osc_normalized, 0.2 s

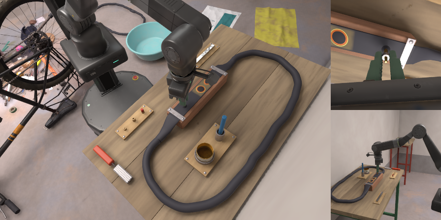R 674 115 892, 0 0 -100, 55 -83 0, 12. Camera 995 -108 1462, -48 23 -84, 57 82 -11

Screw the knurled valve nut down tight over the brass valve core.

[0.000, 0.000, 0.000, 0.000, 0.000, 0.000, 0.51]
